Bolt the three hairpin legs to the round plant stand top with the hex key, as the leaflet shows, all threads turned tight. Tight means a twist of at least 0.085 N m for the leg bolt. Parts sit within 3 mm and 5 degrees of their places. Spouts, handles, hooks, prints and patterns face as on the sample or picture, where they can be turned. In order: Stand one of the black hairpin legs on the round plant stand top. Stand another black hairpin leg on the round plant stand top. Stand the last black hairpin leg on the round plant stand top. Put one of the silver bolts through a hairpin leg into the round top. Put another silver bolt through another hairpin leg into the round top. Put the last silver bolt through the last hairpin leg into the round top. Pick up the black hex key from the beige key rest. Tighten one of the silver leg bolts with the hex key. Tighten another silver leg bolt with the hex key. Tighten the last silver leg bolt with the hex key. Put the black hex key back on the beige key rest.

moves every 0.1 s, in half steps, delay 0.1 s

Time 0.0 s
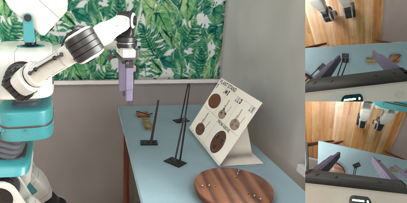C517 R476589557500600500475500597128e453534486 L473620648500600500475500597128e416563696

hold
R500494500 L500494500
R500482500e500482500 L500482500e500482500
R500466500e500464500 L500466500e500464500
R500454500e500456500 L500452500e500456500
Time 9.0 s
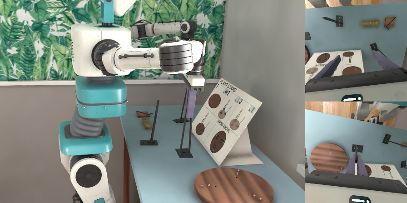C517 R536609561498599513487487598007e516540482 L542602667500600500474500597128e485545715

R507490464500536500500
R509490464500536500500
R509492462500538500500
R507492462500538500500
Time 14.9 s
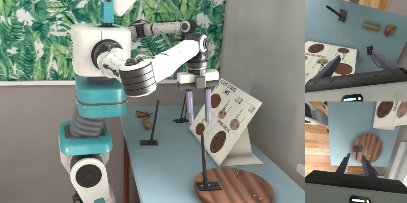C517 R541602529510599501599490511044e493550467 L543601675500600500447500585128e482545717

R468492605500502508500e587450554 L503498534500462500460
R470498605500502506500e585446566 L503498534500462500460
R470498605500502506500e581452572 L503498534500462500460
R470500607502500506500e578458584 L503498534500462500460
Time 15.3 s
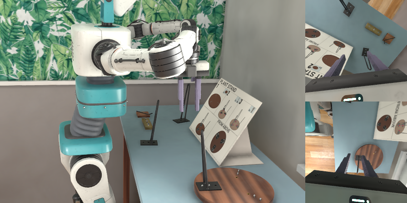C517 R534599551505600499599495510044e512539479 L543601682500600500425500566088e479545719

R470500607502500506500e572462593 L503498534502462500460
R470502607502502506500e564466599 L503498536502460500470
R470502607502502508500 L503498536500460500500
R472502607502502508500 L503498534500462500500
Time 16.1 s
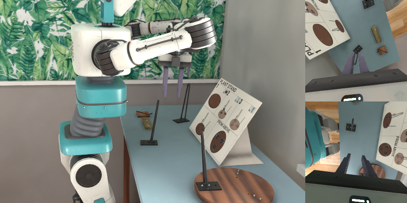C517 R520600597495600499600505507044e537527524 L544600698500600500401500512018e474545722

R470512605502502506500 L503498534500464500500
R472518603502502506500 L503498528502470500500
R472526593502502506500 L502498520502476500500
R479534562502502506500 L502498512500486500500
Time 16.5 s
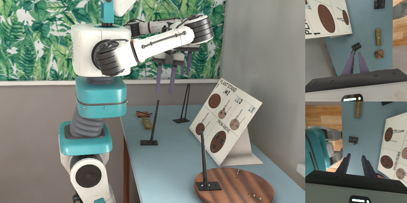C517 R513602620490600498599510507044e538528549 L545600705500600500401500485018e473545723

R489536532502502504500
R496528512
R500516502
R500508500
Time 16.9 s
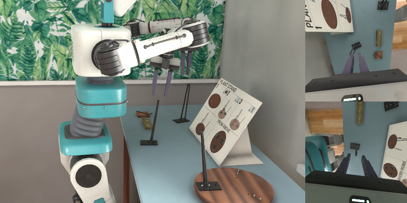C517 R509609629487599499599513505044e538532558 L545600706500600500402500479018e473545723

hold
R500500500500500502500
hold
R502500500500500500500
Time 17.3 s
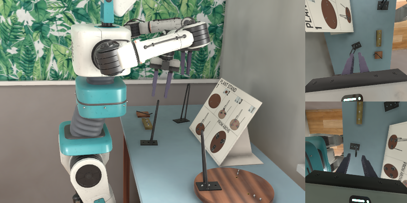C517 R509610630487599499599513505044e538533558 L545600706500600500402500479018e473545723

hold
hold
hold
R494536498
R490570498500500500476
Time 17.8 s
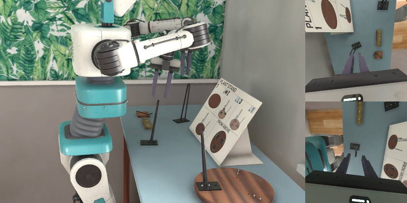C517 R509611630487599500599513505044e538533558 L545600706500600500402500479018e473545723

R490570500
R494550500
R498526500
hold
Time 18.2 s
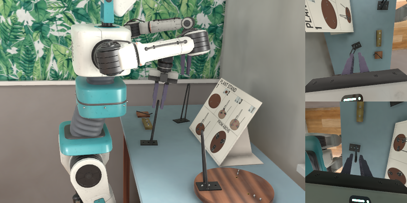C517 R508624629487599499599513505025e539539560 L545600706500600500402500479018e473545723

R500500500
R500500498500498500479
hold
R502500500500500500500
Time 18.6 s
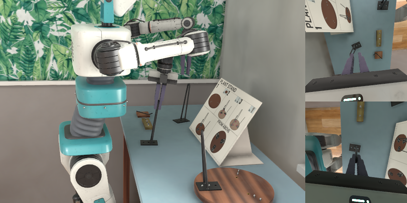C517 R507625629487599499599513506007e539540560 L545600706500600500402500479018e473545723

hold
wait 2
R502472496500506500500
R508446488500512500500
R523436466500518500500
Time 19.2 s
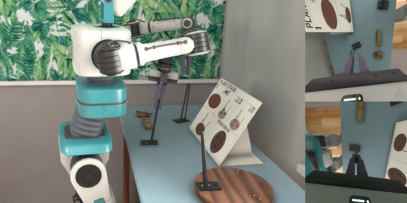C517 R508623629487599499599513504007e539539559 L545600706500600500402500479018e473545723

R541440439500522500500e504460420
R552450423500522500500 L500500498
R556464415500520500500
R556474413498518500500
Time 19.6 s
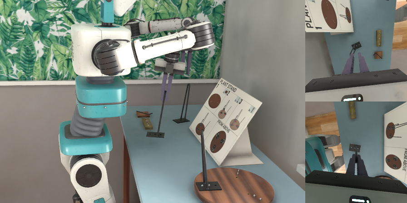C517 R516610617487599502599513489007e540531543 L545600706500600500402500479018e473544723

R558480411498518502500
R560486411498518502500
R560490411500516500500
R560492411500516498500e470504413
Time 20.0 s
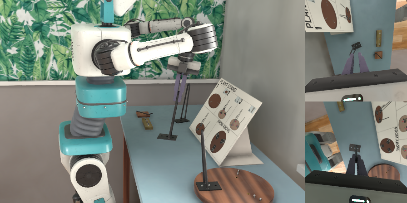C517 R529605598487599504596514475007e538532521 L545600706500600500402500479018e473544723

R558492411498516500500
R558492411498514500500
R560496411500514500500
R562496409500516500500
